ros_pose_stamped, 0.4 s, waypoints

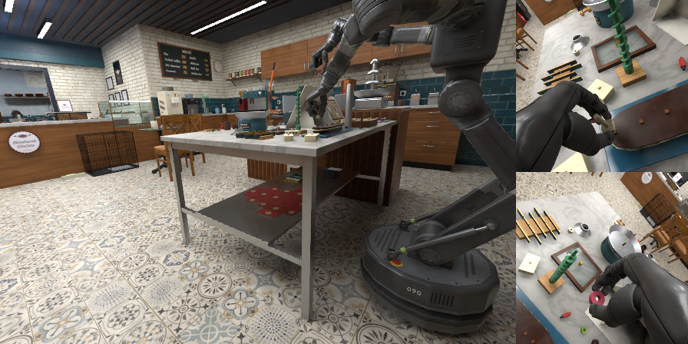R 547 36 1113, 0 0 -100, 95 31 0, 17, tips 15 27 125, 24 59 126, 6 61 125, -10 43 56, -22 42 51. L 459 224 903, 1 -25 -97, -100 -6 0, 15, tips 14 -29 124, 23 -58 126, 6 -59 125, -10 -43 56, -22 -42 51. Base. Camera -9 1212 934, 63 -73 -27, -77 -64 -4
right_pose: {position: {x: 0.5469, y: 0.0364, z: 1.1131}, orientation: {x: -0.587, y: -0.809, z: 0.000, w: 0.003}}
right_gripper: {position: 0.0174}
right_thumb: {thumb_x: 0.0149, thumb_y: 0.0272, thumb_z: 0.1252}
right_index: {index_x: 0.0243, index_y: 0.0585, index_z: 0.1260}
right_middle: {middle_x: 0.0062, middle_y: 0.0608, middle_z: 0.1253}
right_ring: {ring_x: -0.0101, ring_y: 0.0431, ring_z: 0.0557}
right_little: {little_x: -0.0220, little_y: 0.0419, little_z: 0.0509}
left_pose: {position: {x: 0.4588, y: 0.2240, z: 0.9026}, orientation: {x: 0.724, y: -0.678, z: 0.089, w: 0.086}}
left_gripper: {position: 0.0148}
left_thumb: {thumb_x: 0.0144, thumb_y: -0.0288, thumb_z: 0.1245}
left_index: {index_x: 0.0233, index_y: -0.0578, index_z: 0.1256}
left_middle: {middle_x: 0.0061, middle_y: -0.0594, middle_z: 0.1250}
left_ring: {ring_x: -0.0100, ring_y: -0.0429, ring_z: 0.0560}
left_little: {little_x: -0.0220, little_y: -0.0418, little_z: 0.0511}
base: {forward: 0.0000, left: 0.0000, turn_left: 0.000}

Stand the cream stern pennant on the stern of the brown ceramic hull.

right_pose: {position: {x: 0.5468, y: 0.0365, z: 1.1132}, orientation: {x: -0.587, y: -0.809, z: -0.001, w: 0.003}}
right_gripper: {position: 0.0024}
right_thumb: {thumb_x: 0.0164, thumb_y: 0.0393, thumb_z: 0.1222}
right_index: {index_x: 0.0228, index_y: 0.0517, index_z: 0.1239}
right_middle: {middle_x: 0.0058, middle_y: 0.0563, middle_z: 0.1237}
right_ring: {ring_x: -0.0102, ring_y: 0.0434, ring_z: 0.0556}
right_little: {little_x: -0.0216, little_y: 0.0419, little_z: 0.0508}
left_pose: {position: {x: 0.4612, y: 0.2239, z: 0.8772}, orientation: {x: 0.764, y: -0.633, z: 0.098, w: 0.079}}
left_gripper: {position: 0.0000}
left_thumb: {thumb_x: 0.0164, thumb_y: -0.0378, thumb_z: 0.1225}
left_index: {index_x: 0.0223, index_y: -0.0508, index_z: 0.1226}
left_middle: {middle_x: 0.0061, middle_y: -0.0584, middle_z: 0.1240}
left_ring: {ring_x: -0.0099, ring_y: -0.0425, ring_z: 0.0561}
left_little: {little_x: -0.0216, little_y: -0.0416, little_z: 0.0512}
base: {forward: 0.0000, left: -0.0001, turn_left: 0.000}
